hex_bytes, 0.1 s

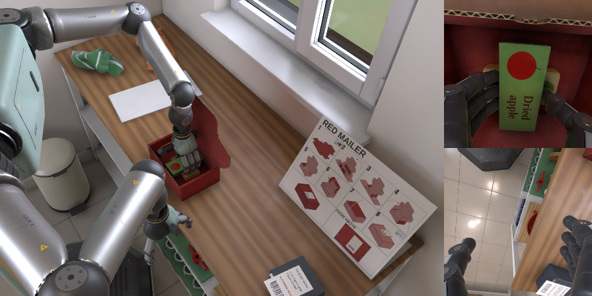R -146 976 512, 5 100 8, 55 -9 83, 118, tips 0 -68 145, 23 67 147, 0 67 147, -23 67 147. L -130 1129 898, 0 100 0, -56 0 83, 53, tips 0 39 145, 23 -32 147, 0 -32 147, -23 -32 146. Base. Camera 1176, 0 76 65, 100 0 0

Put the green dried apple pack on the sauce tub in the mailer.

80080080080080080011C8008008008008008008008008008008008008008008008008008008D18008118028007E78018007E78018007E8801800800800
